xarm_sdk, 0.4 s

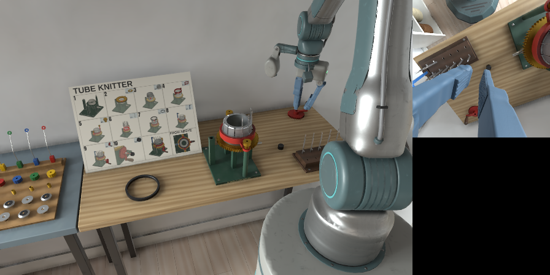R 477 3 226, 0 0 -100, 45 90 0, 17. Base. Camera -370 258 727, 80 4 -60, 4 -100 -3
arm.set_servo_cartesian([477.0, 2.6, 226.3, 179.8, 0.2, 153.6])
arm.set_gripper_position(161)
base.move(0.0, 0.0, 0.0)

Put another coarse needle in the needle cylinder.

arm.set_servo_cartesian([479.0, -99.1, 200.3, 180.2, 0.4, 125.6])
